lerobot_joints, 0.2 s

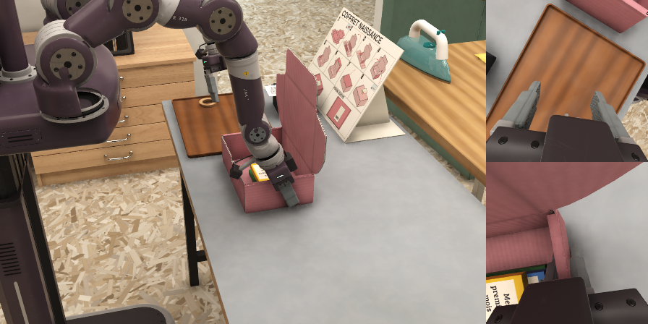R joints -5 58 35 77 9 -14 -5, 519 -153 823, 40 0 -92, 1 -100 1, 13. L joints 25 59 7 96 -131 -30 38, 461 281 911, 11 -36 -92, -95 -32 1, 77. Torso joints 826. Base. Camera 147 -1266 1632, 19 83 -52, 97 -23 -2
{"right_j1.pos": -5.5, "right_j2.pos": 57.8, "right_j3.pos": 35.4, "right_j4.pos": 77.4, "right_j5.pos": 9.4, "right_j6.pos": -14.0, "right_j7.pos": -4.6, "right_grip.pos": 14, "left_j1.pos": 24.8, "left_j2.pos": 58.6, "left_j3.pos": 7.0, "left_j4.pos": 96.3, "left_j5.pos": -131.3, "left_j6.pos": -30.2, "left_j7.pos": 38.5, "left_grip.pos": 82, "t1.pos": 826.1, "forward.pos": 0.0, "left.pos": 0.0, "turn_left.pos": 0.0}

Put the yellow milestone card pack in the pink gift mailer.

{"right_j1.pos": -5.6, "right_j2.pos": 57.7, "right_j3.pos": 35.4, "right_j4.pos": 77.5, "right_j5.pos": 9.9, "right_j6.pos": -14.4, "right_j7.pos": -5.0, "right_grip.pos": 4, "left_j1.pos": 33.0, "left_j2.pos": 61.6, "left_j3.pos": 5.9, "left_j4.pos": 92.6, "left_j5.pos": -135.9, "left_j6.pos": -31.3, "left_j7.pos": 39.4, "left_grip.pos": 82, "t1.pos": 826.1, "forward.pos": 0.0, "left.pos": 0.0, "turn_left.pos": 0.0}
